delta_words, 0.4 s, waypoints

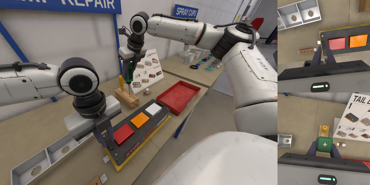R -65 243 488, -27 92 29, 74 1 67, 42. L -115 344 164, 0 100 0, 72 0 69, 21. Base. Camera 474, 0 61 80, 100 0 0

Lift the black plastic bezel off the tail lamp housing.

R down 24 near 2 tipaway 1 close 9 L left 1 down 37 away 2 B500500500
